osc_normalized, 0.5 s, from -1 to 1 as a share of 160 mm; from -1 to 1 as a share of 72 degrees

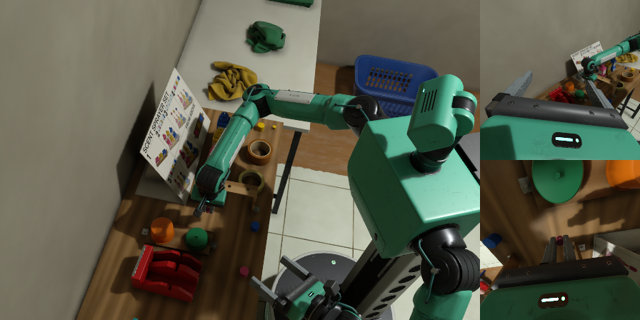R 541 -263 62, -3 -8 -100, 91 -42 0, 14. L 497 153 444, 52 -85 -13, -82 -44 -38, 110. Camera 766 530 1426, -23 -57 -79, -96 25 9

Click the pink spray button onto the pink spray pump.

[-0.079, -0.218, 0.573, 0.024, -0.003, 0.480, 1.00, 0.000, 0.000, 0.000, 0.000, 0.000, 0.000, -1.00]
